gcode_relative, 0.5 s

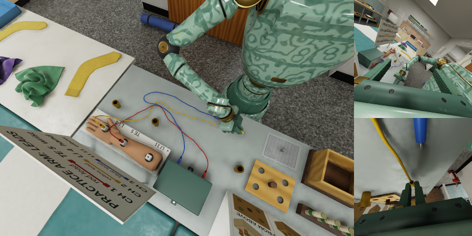R 374 -108 30, 12 66 -74, -98 18 0, 11. L 497 118 417, -17 -98 -7, -89 12 44, 110. Base. Camera 656 -313 737, -36 -12 -93, -24 97 -3

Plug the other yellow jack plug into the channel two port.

T1 G91 G1 X22.6 Y-27.0 Z78.4 A-0.2 B0.0 C-14.2 S0.0
